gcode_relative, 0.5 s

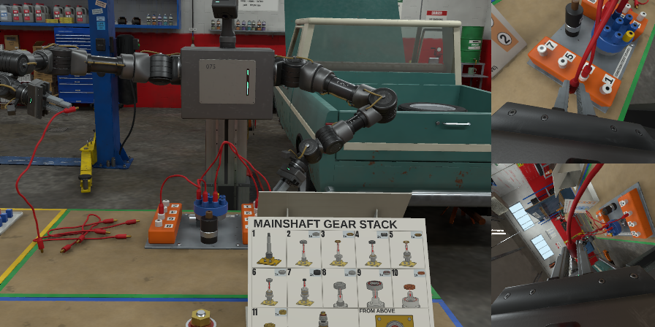R 498 -501 439, 22 94 -28, -30 -21 -93, 15. L 396 164 122, 29 -63 -72, -93 -36 -5, 15. Base. Camera 2073 -22 697, -96 5 -26, 4 100 2

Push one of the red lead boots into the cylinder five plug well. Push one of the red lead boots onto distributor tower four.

T1 G91 G1 X-39.0 Y34.9 Z-8.3 A0.5 B-3.8 C0.8 S0.4
T2 G91 G1 X9.1 Y-2.9 Z6.6 A-5.7 B-1.1 C3.0 S0.0
